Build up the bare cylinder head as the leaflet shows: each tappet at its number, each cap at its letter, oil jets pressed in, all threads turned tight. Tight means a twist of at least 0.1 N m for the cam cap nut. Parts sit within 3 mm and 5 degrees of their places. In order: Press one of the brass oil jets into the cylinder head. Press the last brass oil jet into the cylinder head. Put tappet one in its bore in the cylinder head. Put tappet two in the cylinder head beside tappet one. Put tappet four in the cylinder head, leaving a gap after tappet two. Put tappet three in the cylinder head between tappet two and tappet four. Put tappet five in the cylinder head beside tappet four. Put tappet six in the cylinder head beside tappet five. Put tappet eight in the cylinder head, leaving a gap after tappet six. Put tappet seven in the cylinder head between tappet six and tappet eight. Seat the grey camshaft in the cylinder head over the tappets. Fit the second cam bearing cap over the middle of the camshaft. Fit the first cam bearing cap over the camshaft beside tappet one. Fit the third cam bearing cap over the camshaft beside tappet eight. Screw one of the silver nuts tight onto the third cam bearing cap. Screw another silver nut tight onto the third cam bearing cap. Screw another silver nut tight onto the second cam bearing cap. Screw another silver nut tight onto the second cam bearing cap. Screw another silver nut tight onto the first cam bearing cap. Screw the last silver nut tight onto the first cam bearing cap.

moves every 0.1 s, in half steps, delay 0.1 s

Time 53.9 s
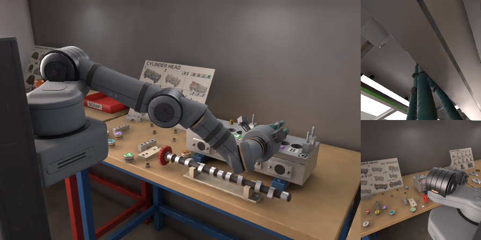C519 R588594501560503580505600493016e495559450

R500508500
hold
R500502500
hold
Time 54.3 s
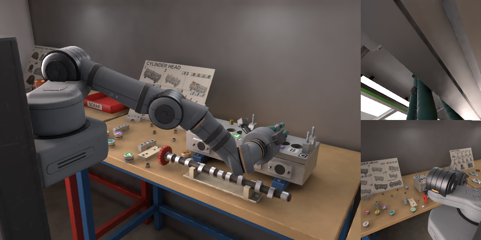C519 R588596501560503580505600493016e496560450

hold
R500502500500500500510
R500500500502500501505
hold
R500500500500500503500
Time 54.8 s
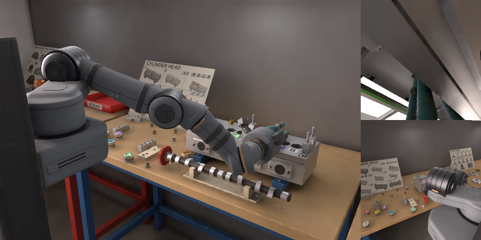C519 R588596501560503580504600493021e496560450

R502500501499500510500
R503500503500500516500
R503500503500500513500
hold
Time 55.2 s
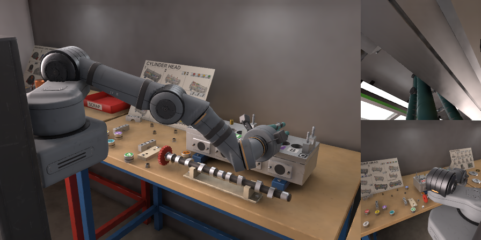C519 R589596501560508580496600493021e497557450

hold
R500500500
R500500500500500500486
hold
R500498500
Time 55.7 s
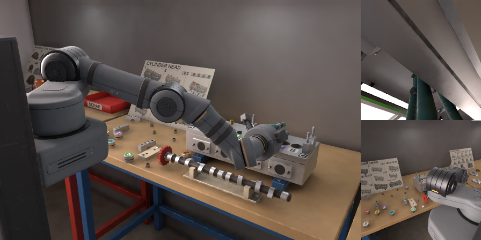C519 R589596501560509580495600492020e497556450

hold
hold
hold
hold
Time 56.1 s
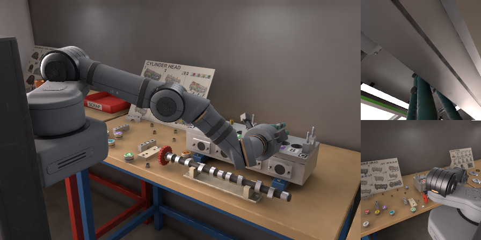C519 R589596501560509580494600492016e497555450

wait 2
R500504500
R500510500
R500512500
R500516500
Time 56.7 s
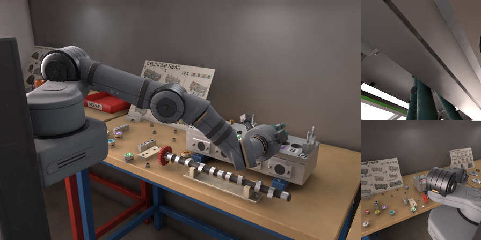C519 R589596501560508580495600493016e497556450

R500516500497502500500
hold
hold
hold
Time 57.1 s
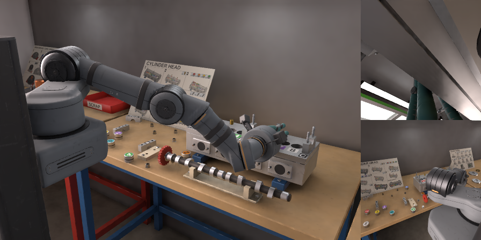C519 R589596501561507579496600494016e497557451

R500518500
R500520500
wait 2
R500522500
hold
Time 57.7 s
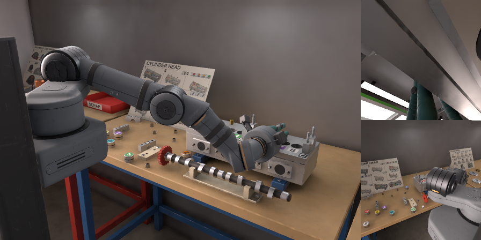C519 R589596501561507579496600494016e497558451

hold
R500514500
R500508500
R500502500
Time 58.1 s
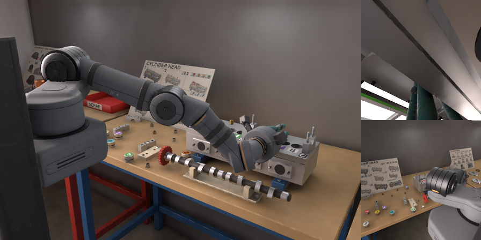C519 R589597501561507579496600494016e497557451

R500496500
R500494500
hold
hold
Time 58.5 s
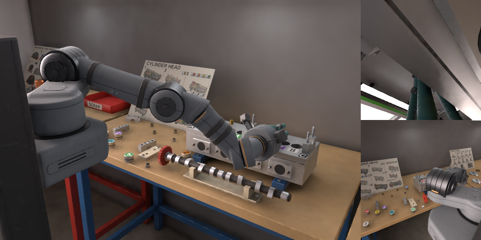C519 R589597501560510579495600492016e496555451

hold
hold
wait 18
R498498499500500500500
hold
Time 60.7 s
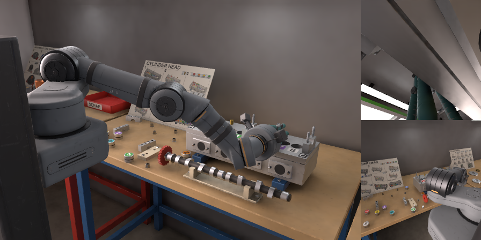C519 R589597501560510579494599491016e496555451

hold
hold
R498498499500500500500
hold
hold
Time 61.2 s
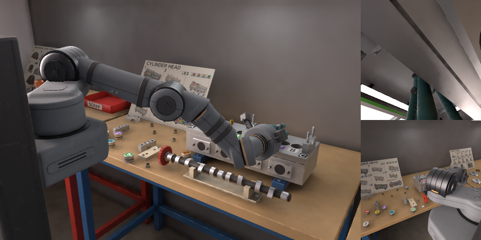C519 R589597501560511579494599491016e496555451

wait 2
R498498499501500498510
R500496500503500497508
R500500500
hold
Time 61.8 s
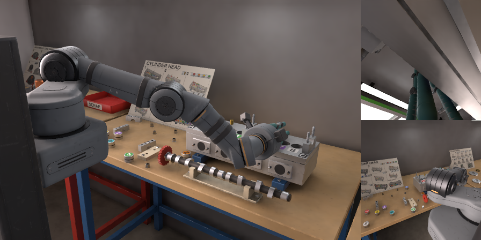C519 R589596501561509579495600492024e496555451

hold
R498500499
R498492499
R500480500
